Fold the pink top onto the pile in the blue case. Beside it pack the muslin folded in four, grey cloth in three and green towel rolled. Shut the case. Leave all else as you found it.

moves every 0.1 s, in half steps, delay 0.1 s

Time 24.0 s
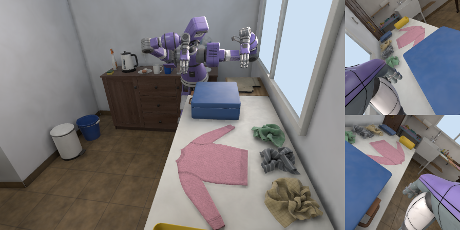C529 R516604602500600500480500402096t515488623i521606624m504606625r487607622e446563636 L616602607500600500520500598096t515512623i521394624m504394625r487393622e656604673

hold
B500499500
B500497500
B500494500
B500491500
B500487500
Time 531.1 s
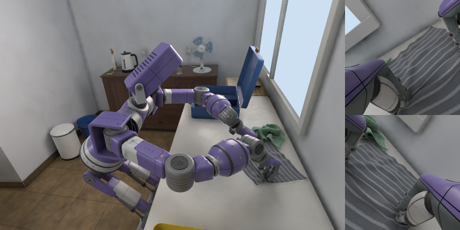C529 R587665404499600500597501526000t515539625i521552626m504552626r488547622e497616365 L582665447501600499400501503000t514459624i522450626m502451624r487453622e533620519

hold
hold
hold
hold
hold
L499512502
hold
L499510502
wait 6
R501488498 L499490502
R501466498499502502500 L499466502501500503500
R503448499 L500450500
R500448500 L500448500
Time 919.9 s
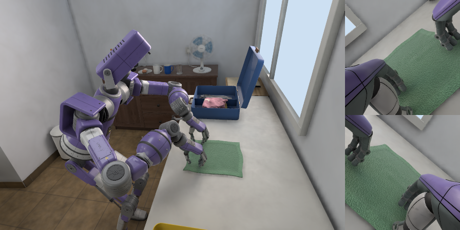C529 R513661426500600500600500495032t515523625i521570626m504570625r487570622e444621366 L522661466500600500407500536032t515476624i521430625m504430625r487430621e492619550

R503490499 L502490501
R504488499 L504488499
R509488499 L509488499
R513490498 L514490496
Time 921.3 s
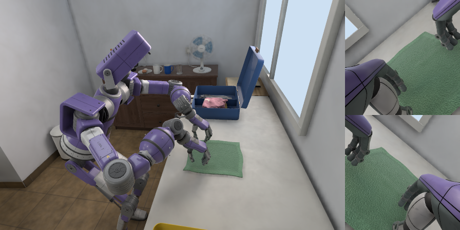C529 R517659425500600500600500496032t515523625i521570626m504570625r487570622e445620367 L525659465500600500407500536031t515476624i521430625m504430625r487430621e493617549

R496508501 L494516500
R497506501 L498514499
R498506499 L500514500
R498504499 L500510500
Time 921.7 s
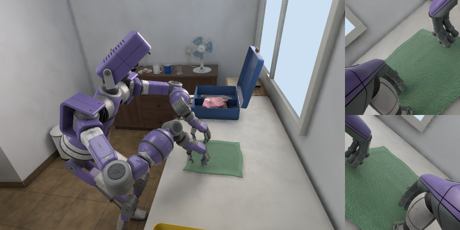C529 R516660425500600500600500496032t515523625i521570626m504570625r487570622e445621367 L524662465500600500407500536031t515476624i521430625m504430625r487430621e493619549

R498504499e497494495 L500508500
R498502499 L500506500
L500506500
hold
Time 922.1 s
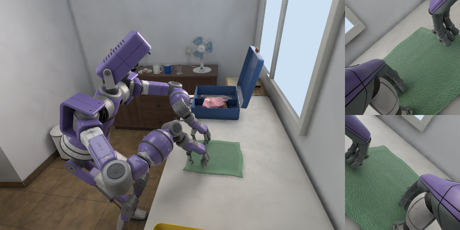C529 R516661425500600500600500496032t515523625i521570626m504570625r487570622e444620366 L524664465500600500407500536031t515476624i521430625m504430625r487430621e492620549

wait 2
L500502500
L500504500
L500506500
L500506500m500501501
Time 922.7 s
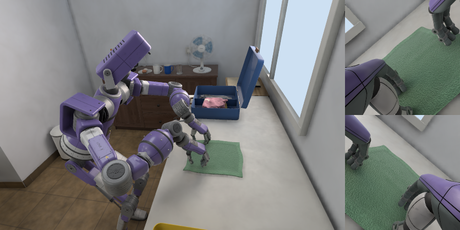C529 R516661425500600500600500496032t515523625i521570626m504570625r487570622e444620366 L524664465500600500407500536031t515476624i521431625m504430625r487430621e492620549

L500506500
Lm500500501
L499508502i500499501
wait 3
Lt500495500i500506500m500505500r500505500
hold
Li500507500m500505500r500505500
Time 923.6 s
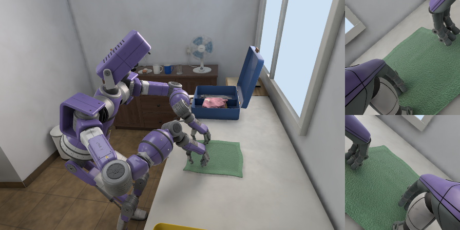C529 R516661425500600500600500496032t515523625i521570626m504570625r487570622e444620366 L524664465501600500407501536026t515474624i521434626m504433625r487432621e492620549

Lt500496500i500507500m500505500r500505500
L497510501t500496500i500507499m500505500r500505500
Lt500496500i500508499m500505500r500505500
Lt500496500i500507499m500505500r500505500
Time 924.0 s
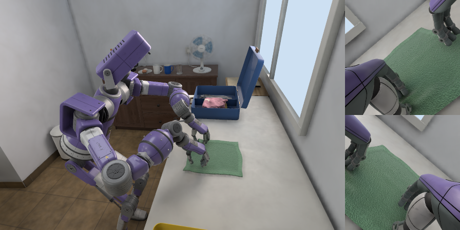C529 R516661425500600500600500496032t515523625i521570626m504570625r487570622e444620366 L524664465501600500407501536014t515470624i521442626m504440625r487439621e492620549

L499508502t500495500i500505500m500504500r500505500
Lt500495500i500505500m500504500r500505500
Lt500495500i500505500m500504501r500505500
Lt500494500i500506499m500504501r500505500
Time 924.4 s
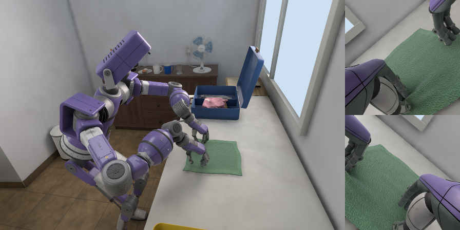C529 R516661425500600500600500496032t515523625i521570626m504570625r487570622e444620366 L524664465500600500407500536006t515467625i521447626m504445625r487444622e492620549

Lt500497499i500506498m500506499r500505500
Lm500507499r500505500
Lt500488497i499506498m500503498r500504500
Lt502474492i498513495m501505497
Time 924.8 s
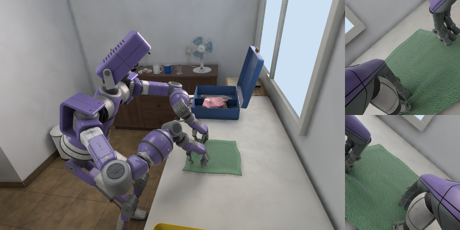C529 R516661425500600500600500496032t515523625i521570626m504570625r487570622e444620366 L524664465500600500407500536003t515468625i521450626m504449626r487450622e492620549

L497508501t504462484i498520491m501508495
Lt505460480i498523489m501510494
Li498524488m501511494
hold
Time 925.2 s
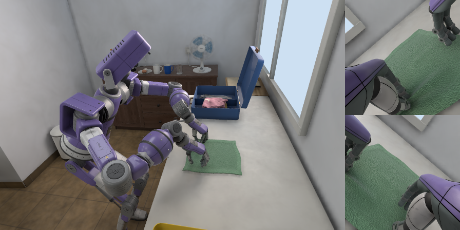C529 R516661425500600500600500496032t515523625i521570626m504570625r487570622e444620366 L524664465500600500407500536000t515465625i521450626m504449625r487453622e492620549

hold
Li497523488
hold
Lt504461480
hold
L500510500
hold
L498508499
hold
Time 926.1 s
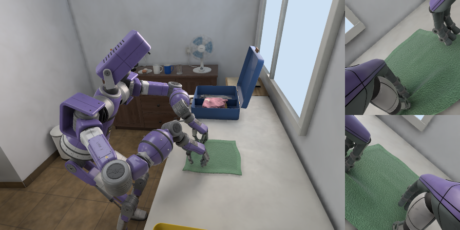C529 R516661425500600500600500496032t515523625i521570626m504570625r487570622e444620366 L524664465500600500407500536000t516464625i521449626m506449625r487453622e492620549

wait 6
R498504499 L500504500
R496508501502498501500 L500500500
R495512503 L500498500
R495510503 L500494500
R497510501 L502492501
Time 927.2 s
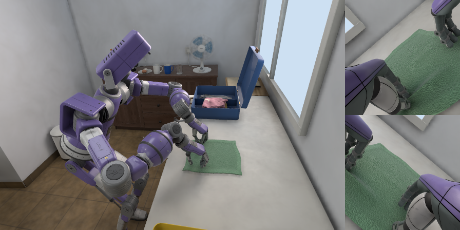C529 R515662425500600501600500497032t515523625i521570626m504570625r487570622e443621366 L524664465500600501407500536000t516464625i521449626m506449625r487453622e492620549

R500510500 L503490499
R500508500 L503490499
R500506500 L501490498
L500494500
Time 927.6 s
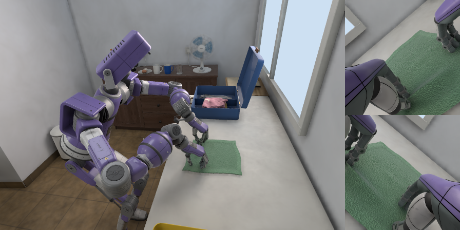C529 R515664426500600501600500497032t515523625i521570626m504570625r487570622e443622366 L525662465500600500407500536000t516464625i521449626m506449625r487453622e493619549

hold
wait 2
R500504500
R500506500
Rt500501499
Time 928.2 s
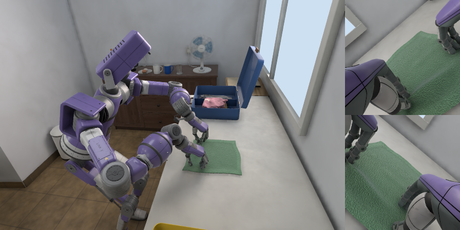C529 R515664425500600501600500497031t515523625i521570626m504570625r487570622e443622366 L525661465500600500407500536000t516464625i521449626m506449625r487453622e493619549

R500506500
hold
R500506500
R500508500m499501501
hold
Rt500500501i500501500
hold
Rm500502501
hold
R498508499t500503500i500498500m500498501r500497500
Rt500506500i500496500m500495500r500495500
